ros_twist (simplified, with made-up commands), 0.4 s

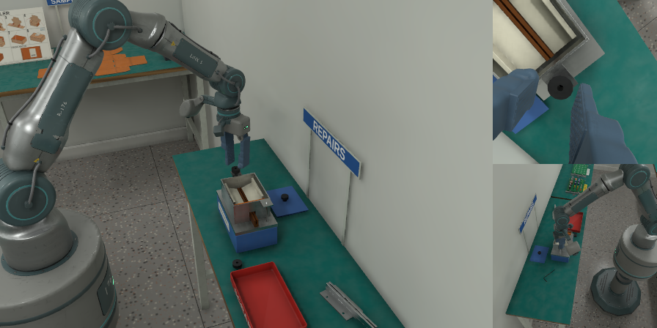R 521 276 178, 0 -2 -100, -70 72 -1, 35. Base. Camera 438 -901 898, 9 84 -53, 99 -13 -3

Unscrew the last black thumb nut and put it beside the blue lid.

twist: {linear: {x: -0.002, y: -0.001, z: -0.015}, angular: {x: 0.01, y: 0.01, z: -0.01}}
gripper: {position: 0.035}
cmd_vel: {linear: {x: 0.000, y: 0.000}, angular: {z: 0.000}}
